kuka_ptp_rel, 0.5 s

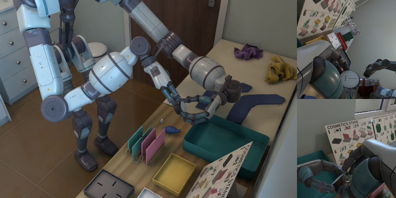R joints 59 19 -49 120 -1 -101 98, 692 32 972, 36 36 -86, 78 -62 6, 38, tips 21 29 153, 34 87 155, 9 87 155. L joints 65 19 -29 54 113 -93 10, 736 54 913, -76 -65 -1, -63 74 26, 47, tips 23 -23 153, 30 -93 155, 6 -89 154. Torso joints 479. Camera 1277 -725 1769, -53 54 -65, 72 70 0

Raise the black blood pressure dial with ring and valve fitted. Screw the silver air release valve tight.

R: PTP_REL {A1 14.26, A2 15.12, A3 -11.90, A4 -1.31, A5 25.88, A6 30.77, A7 -47.49}
R: GRIP(37.8)
L: PTP_REL {A1 0.02, A2 0.02, A3 0.03, A4 -0.06, A5 0.04, A6 -0.06, A7 -0.05}
L: GRIP(32.1)
L: SET_thumb({thumb_x -1.4, thumb_y -0.8, thumb_z 0.3})
